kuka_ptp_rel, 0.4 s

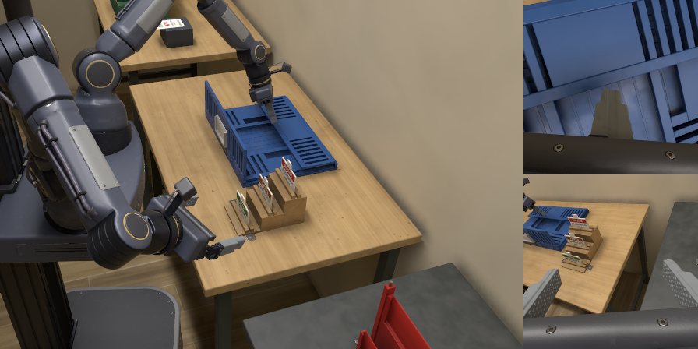R joints 54 4 -5 103 48 84 66, 357 -399 357, 59 65 -48, 67 -72 -17, 110. L joints 19 44 -11 91 18 26 134, 547 360 78, 33 -18 -93, -8 -98 16, 0. Torso joints 575. Base. Camera 357 -1111 1024, 9 78 -62, 100 -7 5

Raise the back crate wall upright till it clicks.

L: PTP_REL {A1 -0.02, A2 0.22, A3 -0.06, A4 -0.33, A5 0.06, A6 0.13, A7 -0.01}
